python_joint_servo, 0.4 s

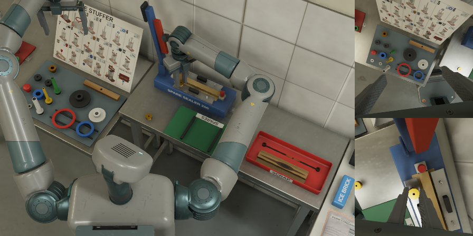R joints 95 32 -84 90 -86 99 -154, 657 -175 912, 0 0 -100, 54 -84 0, 24. L joints 135 20 -125 55 -47 102 -153, 681 231 1192, 0 0 -100, 0 -100 0, 128. Torso joints 569. Base. Camera -488 -181 2447, 53 1 -85, 0 -100 -2
right.servo_j([1.655, 0.562, -1.462, 1.567, -1.502, 1.722, -2.693])
right.gripper.move(0.024)
left.servo_j([2.357, 0.341, -2.182, 0.967, -0.821, 1.775, -2.668])
left.gripper.move(0.128)
torso.move(0.569)
base.move(0.000, 0.000, 0.000)

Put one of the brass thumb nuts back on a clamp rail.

right.servo_j([1.644, 0.565, -1.465, 1.572, -1.511, 1.713, -2.692])
right.gripper.move(0.016)
